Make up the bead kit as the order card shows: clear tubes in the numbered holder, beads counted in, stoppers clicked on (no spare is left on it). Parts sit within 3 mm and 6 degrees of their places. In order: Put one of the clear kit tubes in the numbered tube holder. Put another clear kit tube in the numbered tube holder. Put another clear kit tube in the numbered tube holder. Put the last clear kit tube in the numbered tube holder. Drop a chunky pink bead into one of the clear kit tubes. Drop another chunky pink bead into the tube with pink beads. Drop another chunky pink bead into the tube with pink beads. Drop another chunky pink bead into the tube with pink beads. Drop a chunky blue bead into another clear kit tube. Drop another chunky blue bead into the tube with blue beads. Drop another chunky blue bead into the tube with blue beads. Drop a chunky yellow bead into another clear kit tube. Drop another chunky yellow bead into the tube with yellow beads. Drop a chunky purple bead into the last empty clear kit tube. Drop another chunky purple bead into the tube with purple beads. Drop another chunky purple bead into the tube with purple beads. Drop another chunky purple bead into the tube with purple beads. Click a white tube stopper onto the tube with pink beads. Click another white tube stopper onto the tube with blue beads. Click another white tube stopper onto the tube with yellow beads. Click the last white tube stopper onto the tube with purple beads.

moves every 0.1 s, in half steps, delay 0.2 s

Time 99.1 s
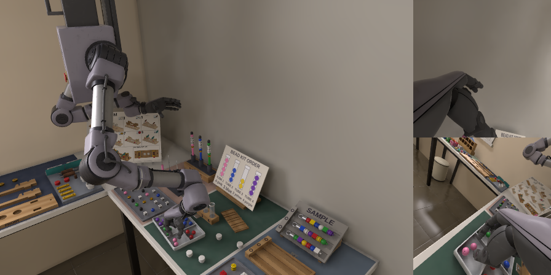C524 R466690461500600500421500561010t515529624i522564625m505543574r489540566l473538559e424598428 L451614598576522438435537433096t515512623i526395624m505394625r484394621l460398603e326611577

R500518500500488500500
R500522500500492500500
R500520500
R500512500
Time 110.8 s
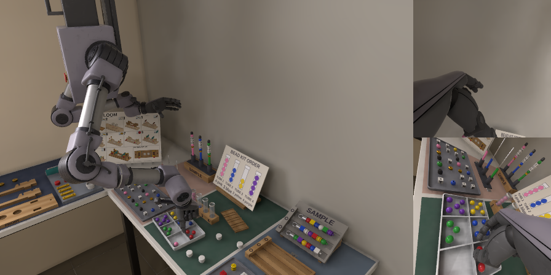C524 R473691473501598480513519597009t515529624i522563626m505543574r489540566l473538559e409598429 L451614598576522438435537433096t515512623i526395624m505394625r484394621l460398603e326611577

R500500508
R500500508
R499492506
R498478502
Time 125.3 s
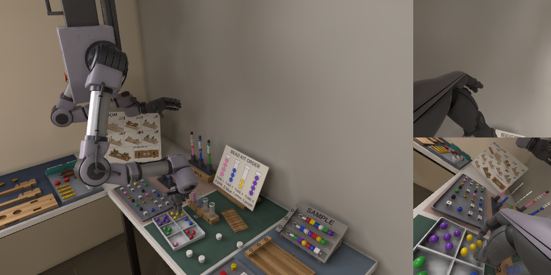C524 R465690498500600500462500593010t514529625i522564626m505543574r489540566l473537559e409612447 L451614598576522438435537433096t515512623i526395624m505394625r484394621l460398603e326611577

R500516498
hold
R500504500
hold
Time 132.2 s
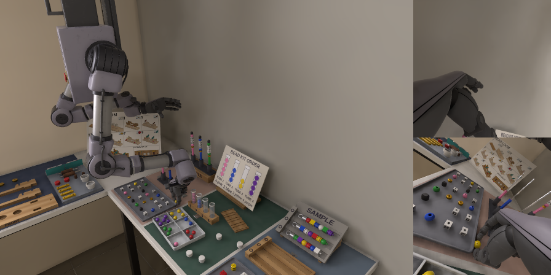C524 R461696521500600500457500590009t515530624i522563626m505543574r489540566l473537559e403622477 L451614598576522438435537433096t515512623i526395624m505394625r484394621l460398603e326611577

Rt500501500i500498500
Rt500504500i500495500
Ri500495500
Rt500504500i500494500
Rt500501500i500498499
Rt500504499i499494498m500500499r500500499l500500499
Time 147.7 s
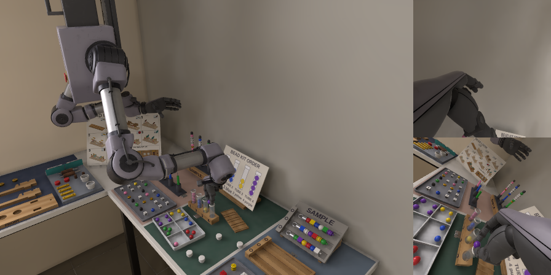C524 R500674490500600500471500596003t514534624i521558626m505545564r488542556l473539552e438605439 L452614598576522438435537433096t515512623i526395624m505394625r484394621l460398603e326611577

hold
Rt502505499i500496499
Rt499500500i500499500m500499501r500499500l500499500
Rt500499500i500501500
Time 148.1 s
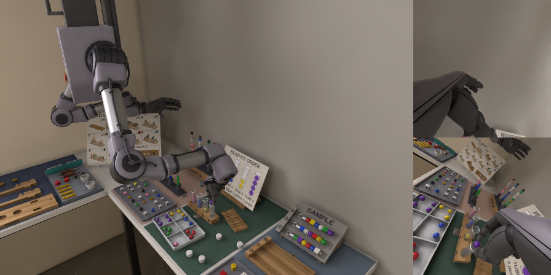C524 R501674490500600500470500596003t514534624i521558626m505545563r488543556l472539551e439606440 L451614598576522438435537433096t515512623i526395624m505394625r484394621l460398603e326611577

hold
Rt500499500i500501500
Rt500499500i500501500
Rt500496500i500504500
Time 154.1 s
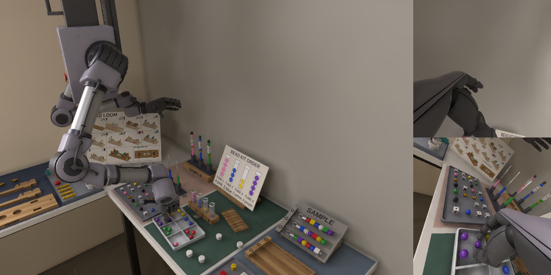C524 R454695491500600500495500600009t515529625i522564626m505543574r489540566l473538559e396603439 L451614598576522438435537433096t515512623i526395624m505394625r484394621l460398603e326611577

Rt501501500i500498500
Rt500505500i500494500
Rt499506500i499493500
Rt499506500i499493500
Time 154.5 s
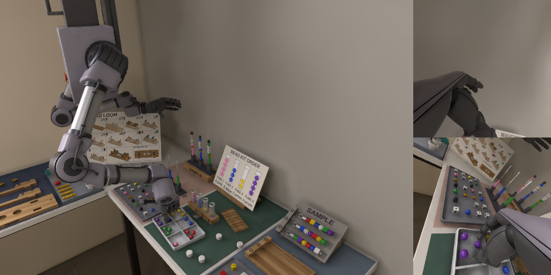C524 R454695491500600500495500600009t516530625i522563626m505543574r489540566l473538559e396603439 L451614598576522438435537433096t515512623i526395624m505394625r484394621l460398603e326611577

Rt500503499i500496499
Rt500507498i499492497m500500499r500500499l500500499
Rt501510496i499490495m500500497r500500497l500500497
R504486499t501509497i499492497
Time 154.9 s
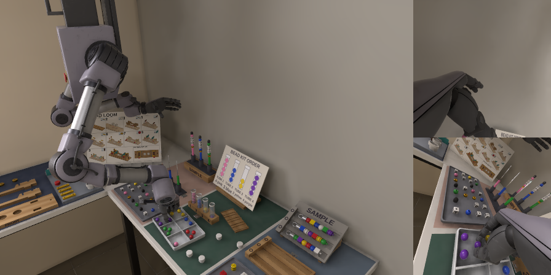C524 R453695491500600500495500600004t515532625i521559627m505543574r489540566l473538559e396603439 L451614598576522438435537433096t515512623i526395624m505394625r484394621l460398603e326611577

R506462501t502506498i500495498m500500497r500500497
R531448499t502505499i500496499m500500497r500500497l500501498
R563444498m500500497r500501498
R592446498502502500500m500501498
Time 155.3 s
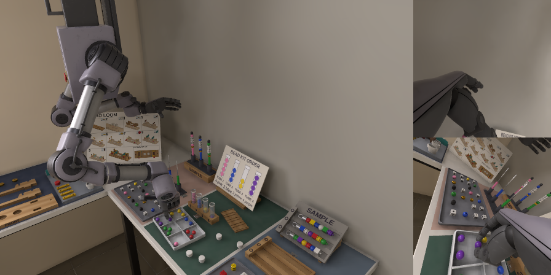C524 R455689491500600500495500600003t515533624i521558626m505543570r489540562l473538556e397601436 L451614598576522438435537433096t515512623i526395624m505394625r484394621l460398603e326611577

R608448497
R616454495500500500500
R618460497
R608474497
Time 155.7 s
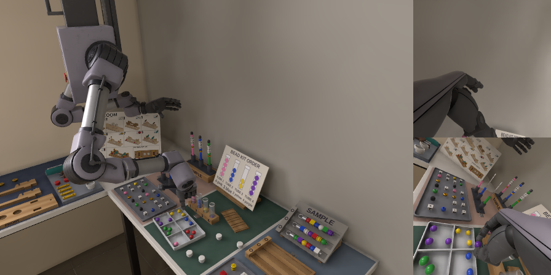C524 R475678491500600500496500600004t515533624i521559626m505544568r489541561l473539555e413598428 L451614598576522438435537433096t515512623i526395624m505394625r484394621l460398603e326611577

R594492498
R567504498
R543506499
R522504499
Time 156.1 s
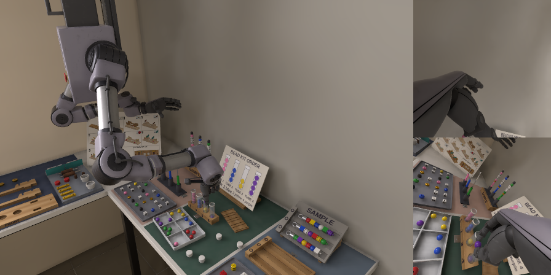C524 R497674490500600500496500600004t515533625i521559626m505544568r489541561l473539555e431600431 L452614598576522438435537433096t515512623i526395624m505394625r484394621l460398603e326611577

R510502500
R502500500
hold
hold
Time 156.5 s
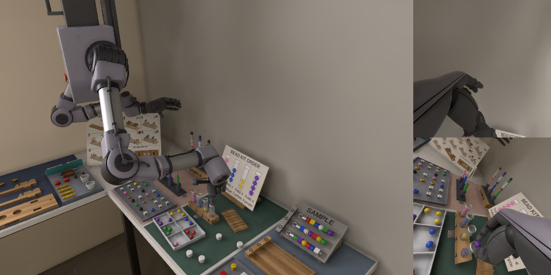C524 R501674490500600500496500600004t515533625i521559626m505544568r489541561l473539555e435603435 L451614598576522438435537433096t515512623i526395624m505394625r484394621l460398603e326611577

Rt501502499i500497499
Rt500499500i500501500
hold
Ri500501500
Rt500499500i500501500
Rt500498500i500502500
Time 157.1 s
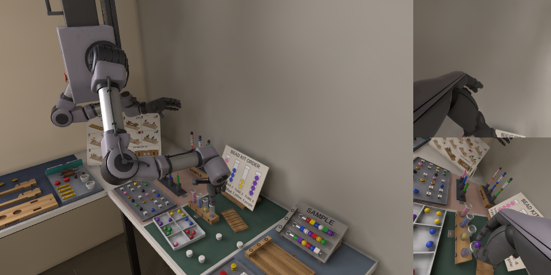C524 R501674490500600500496500600006t515531625i522560626m505544568r489541561l473539555e435603435 L451614598576522438435537433096t515512623i526395624m505394625r484394621l460398603e326611577

Rt500496500i500504500
Rt500497500m500500502r500500502l500500501
Rt500499500m500500504r500499503l500499503
Rt500501500m500499505r500499504l500499504
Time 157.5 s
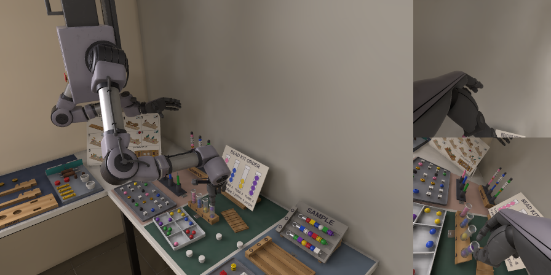C524 R501674490500600500496500600009t515529625i522562626m505544568r489541561l473539555e435603435 L451614598576522438435537433096t515512623i526395624m505394625r484394621l460398603e326611577

R489494498500502500500
R472486492498504498500m500500502r500500502l500500502
R446488485494508499500m500500501
R422502482492510500500r500500501
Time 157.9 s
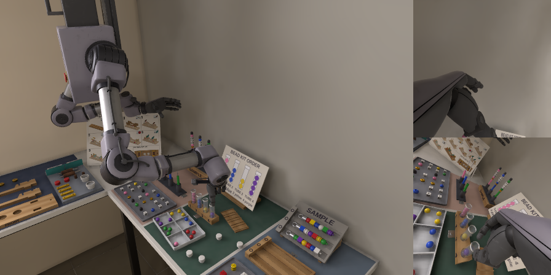C524 R501674490500600500496500600010t515529625i522564626m505543573r489540565l473538558e434602434 L452614598576522438435537433096t515512623i526395624m505394625r484394621l460398603e326611577

R412514480492512500500m500500501
R411520478492512500500
R413524478489512498500
R413526478489514498500
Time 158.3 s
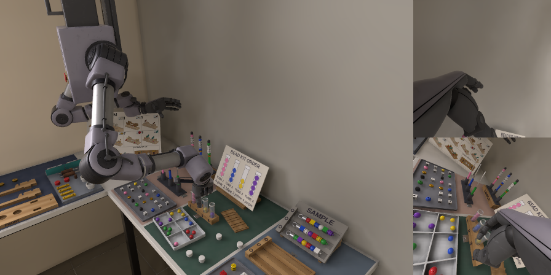C524 R486674486500600494504506600010t515529625i522564626m505543574r489540566l473538559e424594425 L451614598575522438435537434096t515512623i526395624m505394625r484394621l460398603e326611577

R409528479490514500500
R411528478490512500500
R418528479491512498500
R422530480491512498500
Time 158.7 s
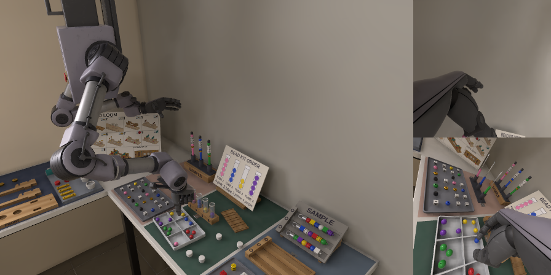C524 R467679481500599487513513598010t515529625i522564626m505543574r489540566l473538559e406591423 L451614598575522438435537434096t515512623i526395624m505394625r484394621l460398603e326611577

R441530484492508500500
R470530494496504501500
R490530500
R499528504
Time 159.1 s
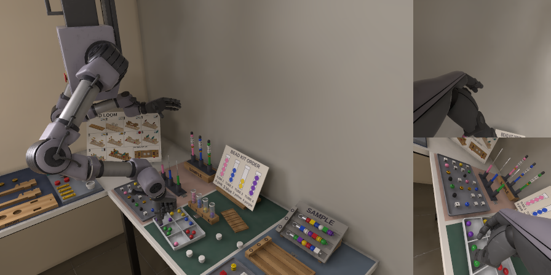C524 R451685476500598481521519596010t515529625i522564626m505543574r489540566l473538559e389590428 L451614598575522438435537434096t515512623i526395624m505394625r484394621l460398603e326611577

R500520508
R500510510
R500502510
R500500510
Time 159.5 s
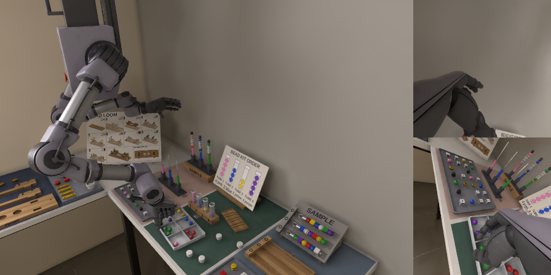C524 R449691477500598480522519596010t515529625i522564626m505543574r489540566l473538559e386594434 L451614598576522438435537433096t515512623i526395624m505394625r484394621l460398603e326611577

R500500510
R500500510
R501490506
R500476502
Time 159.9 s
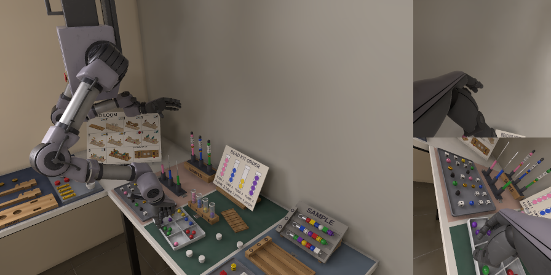C524 R449691479500598480522519596010t515529625i522564626m505543574r489540566l473538559e385596436 L451614598576522438435537433096t515512623i526395624m505394625r484394621l460398603e326611577

R500478502502498500500
R499492506506498501500
R499504515515494501500
R500508520523490501500
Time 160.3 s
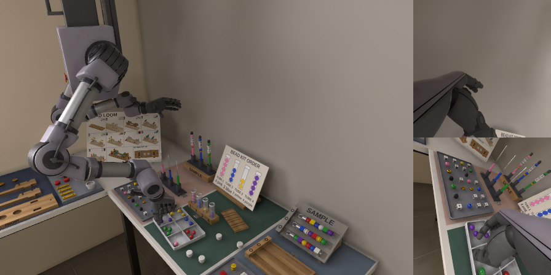C524 R450688480500598481521519596010t515529625i522564626m505543574r489540566l473538559e385595435 L451614598576522438435537433096t515512623i526395624m505394625r484394621l460398603e326611577

R500508520523490501500
R500506516520492500500
R501504512514496499500
R501502504
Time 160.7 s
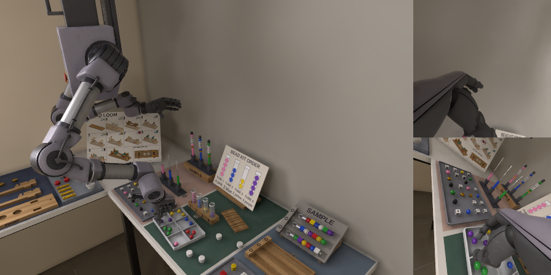C524 R449689484500600494516506599010t515529625i522564626m505543574r489540566l473538559e389594432 L452614598576522438435537433096t515512623i526395624m505394625r484394621l460398603e326611577

hold
hold
R500502500
R501510506
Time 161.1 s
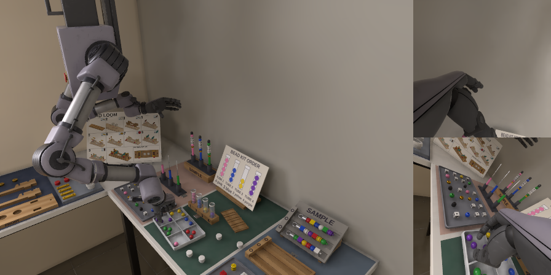C524 R449690486500600500514500599010t515529625i522564626m505543574r489540566l473538559e391594431 L451614598576522438435537433096t515512623i526395624m505394625r484394621l460398603e326611577

R500520510
R500522508500498500500
R498518502
R500510500
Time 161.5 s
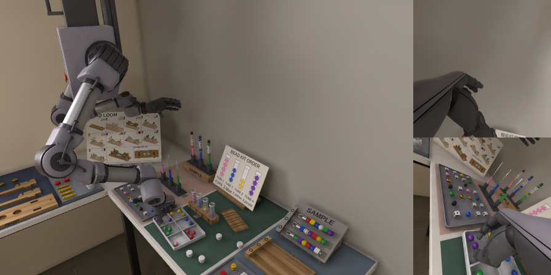C524 R449693487500600500514500599010t515529625i522564626m505543574r489540566l473538559e390596433 L451614598576522438435537433096t515512623i526395624m505394625r484394621l460398603e326611577

hold
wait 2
Rt500504500i500494500
Rt500506500i499493500
Ri499492499
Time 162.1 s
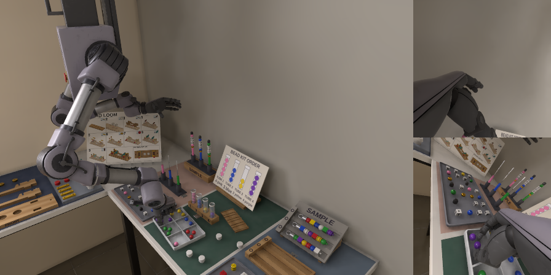C524 R449695487500600500513500599010t515529625i522564626m505543574r489540566l473538559e390598435 L451614598576522438435537433096t515512623i526395624m505394625r484394621l460398603e326611577

Ri499494499
Rt501504498i500493497m500500499
Rt501509497i499490496m500500497r500500497l500500498
R502488500t501510496
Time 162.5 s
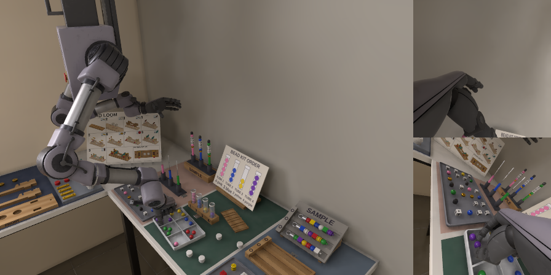C524 R449695487500600500513500599004t515532625i521559626m505543574r489540566l473538559e390598435 L451614598576522438435537433096t515512623i526395624m505394625r484394621l460398603e326611577

R506462501m500500497r500500497l500500497
R531446499t502510497m500500497r500500497
R568446502t503509498m500500497r500500497l500500498
R601450504m500500497l500500498
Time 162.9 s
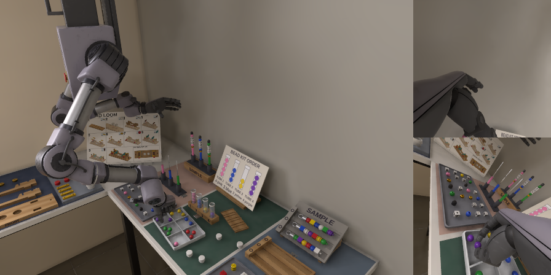C524 R450691487500600500513500599003t514533624i521557626m505543571r489540563l473538557e391596433 L451614598576522438435537434096t515512623i526395624m505394625r484394621l460398603e326611577

R620450506m500500497r500500497l500500498
R626454505
R628460505m500500497r500501497l500501498
R618472505
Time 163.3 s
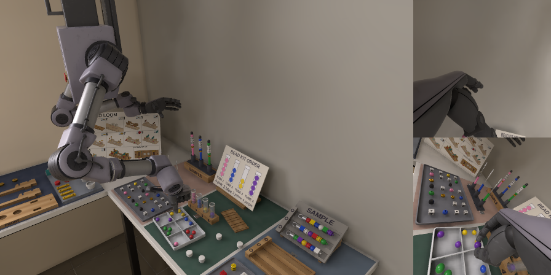C524 R469680488500600500513500599003t514532624i521557626m505544568r489540560l473538555e408594425 L451614598576522438435537433096t515512623i526395624m505394625r484394621l460398603e326611577

R599488505
R575500504m500501498r500501499l500501498
R548504502
R527504500
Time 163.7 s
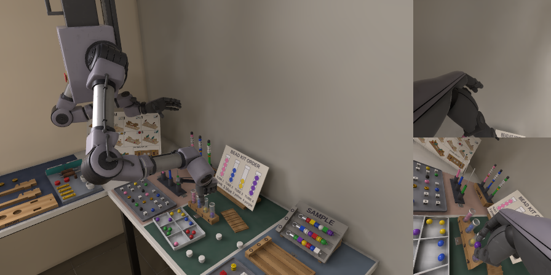C524 R494674489500600500513500599003t514532624i521557626m505544565r488541557l473539553e427598428 L452614598576522438435537433096t515512623i526395624m505394625r484394621l460398603e326611577

Rr500501499l500501499
R502502500
hold
hold
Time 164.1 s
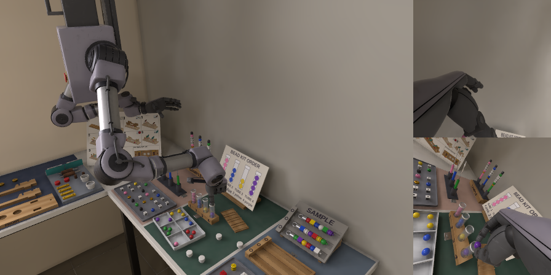C524 R501674490500600500513500599004t514532624i521557626m505545563r488542556l472540551e431601432 L451614598576522438435537433096t515512623i526395624m505394625r484394621l460398603e326611577

Rt502505499i500496499
Rt501500500i500499500
Rt500499500i500501500
hold
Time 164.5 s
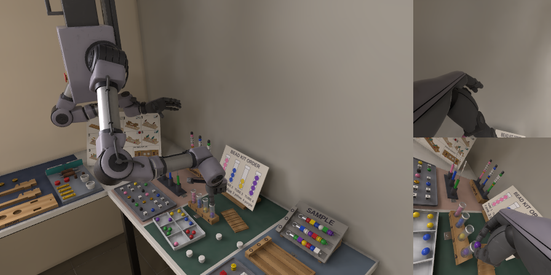C524 R501674490500600500513500599004t514532624i521557626m505545563r488543556l472540551e431601432 L451614598576522438435537433096t515512623i526395624m505394625r484394621l460398603e326611577

Rt500499500i500501500
Rt500499500i500501500
Rt500496500i500504500
Rt500497500i500503500
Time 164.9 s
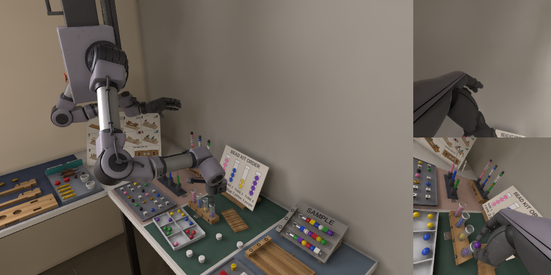C524 R501674490500600500513500599007t514530624i522559626m505545563r488543556l472540551e431601432 L451614598576522438435537433096t515512623i526395624m505394625r484394621l460398603e326611577

Rt500499500i500503500m500499504r500499504l500499503
Ri500502500m500500506r500498506l501498505
R487496499498498500500t501502500m500500506r500498508l501498506
R465486498496490499500m500500506l500499505
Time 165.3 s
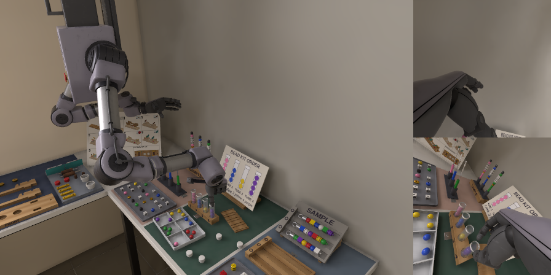C524 R501674490500600500513500599011t514528624i522563626m505544565r488542557l472540552e431601432 L451614598576522438435537433096t515512623i526395624m505394625r484394621l460398603e326611577

R439490493493480497500m500499505r500500504l500499504
R420504489491472498500
R413518488489466498500m500500502r500500502
R420526491489464496500
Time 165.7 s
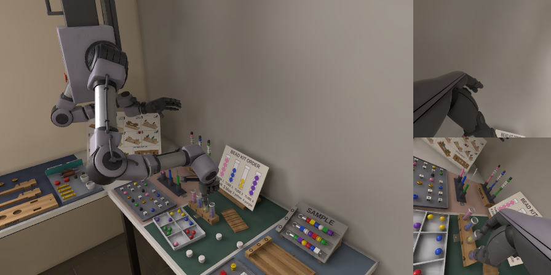C524 R492673488502600496503504600009t515529624i522564626m505543573r489540565l473538558e428598428 L452614598576522438435537433096t515512623i526395624m505394625r484394621l460398603e326611577

R427530493489464496500
R431532493489464496500
R433532492489464496500
R437532491489466496500
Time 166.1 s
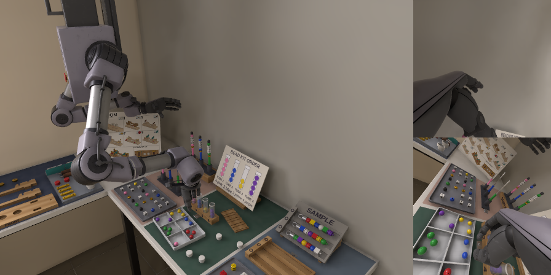C524 R475678486507599489477512597009t515530624i522564626m505544574r489540566l473537559e417599429 L451614598576522438435537433096t515512623i526395624m505394625r484394621l460398603e326611577

R450534495491474498500
R471536496494484499500
R486536501
R493532504498498500500
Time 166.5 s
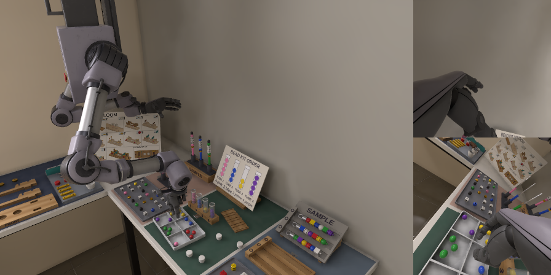C524 R464686484512598485457519588009t515530624i522564626m505544574r489540566l473537559e405604436 L451614598576522438435537433096t515512623i526395624m505394625r484394621l460398603e326611577

R495522505
R495510507
R495502505
R495500505
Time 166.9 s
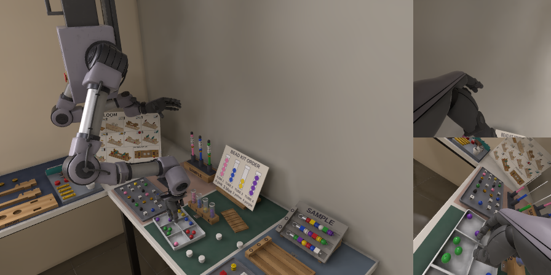C524 R462691485512598484455520587009t515530624i522564626m505544574r489540566l473537559e402608443 L451614598576522438435537433096t515512623i526395624m505394625r484394621l460398603e326611577

R493500506
R495500507
R495500507
R495498507
